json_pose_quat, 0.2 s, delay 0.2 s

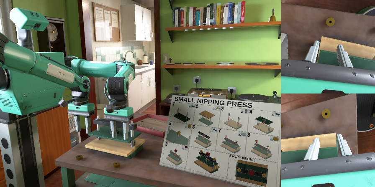R 454 -51 124, 1 0 -100, -100 -7 -1, 43. L 641 -36 124, -1 1 -100, -100 -8 1, 43. Base. Camera 1147 -759 483, -48 85 -21, 88 48 -3
{"right": {"position": [0.454, -0.051, 0.124], "rotation": [0.004, -0.732, 0.681, -0.002], "gripper": 0.043}, "left": {"position": [0.641, -0.036, 0.124], "rotation": [0.003, -0.734, 0.680, 0.007], "gripper": 0.043}, "base": [0.000, 0.000, 0.000]}

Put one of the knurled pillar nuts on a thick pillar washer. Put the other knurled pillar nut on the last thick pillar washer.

{"right": {"position": [0.457, -0.093, 0.061], "rotation": [0.002, -0.742, 0.670, -0.005], "gripper": 0.046}, "left": {"position": [0.641, -0.074, 0.059], "rotation": [0.005, -0.742, 0.670, 0.004], "gripper": 0.046}}
